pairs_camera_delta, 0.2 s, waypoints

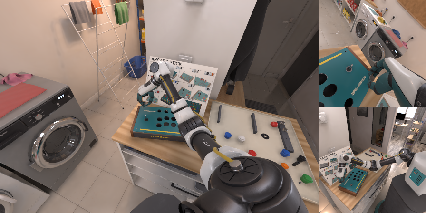R -76 -18 741, -1 73 69, -99 8 -10, 13, tips 15 33 124, 24 61 125, 6 62 125, -10 43 56, -22 42 51. Base. Head -38 42. Camera 610, 2 -72 -69

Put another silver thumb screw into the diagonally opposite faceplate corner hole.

position x=+1 y=+0 z=-1 rotation rx=+0.1 ry=+0.0 rz=+0.1 grip=-13 thumb thumb_x=+1 thumb_y=+11 thumb_z=-3 index index_x=-1 index_y=-5 index_z=-2 middle middle_x=+0 middle_y=-5 middle_z=-2 ring ring_x=+0 ring_y=+0 ring_z=+0 little little_x=+1 little_y=+0 little_z=+0 | base forward=+18 left=+1 turn_left=+0.7
